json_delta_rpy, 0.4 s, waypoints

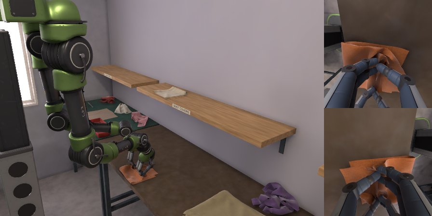R 456 -31 810, -12 14 -98, -99 0 12, 0, tips 0 -3 143, 12 7 145, -12 3 145. L 461 66 810, -12 -14 -98, 99 0 -12, 0, tips 0 5 142, 12 -7 145, -12 -7 145. Base. Camera -125 -1083 1607, 52 79 -33, 83 -55 0

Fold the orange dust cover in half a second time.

{"right": {"position": {"x": 8.9, "y": -1.1, "z": -6.0}, "rotation": {"roll": -0.3, "pitch": -0.6, "yaw": 0.0}, "thumb": {"thumb_x": 0.0, "thumb_y": 8.1, "thumb_z": -4.2}, "index": {"index_x": 0.0, "index_y": -8.0, "index_z": -3.7}, "middle": {"middle_x": 0.0, "middle_y": -6.8, "middle_z": -3.2}}, "left": {"position": {"x": 10.0, "y": 0.6, "z": -4.0}, "rotation": {"roll": 0.1, "pitch": -0.6, "yaw": 0.1}, "thumb": {"thumb_x": 0.0, "thumb_y": -8.5, "thumb_z": -4.0}, "index": {"index_x": 0.0, "index_y": 6.8, "index_z": -2.8}, "middle": {"middle_x": 0.0, "middle_y": 7.6, "middle_z": -3.4}}, "base": {"forward": 0.8, "left": -0.6, "turn_left": 0.0}}
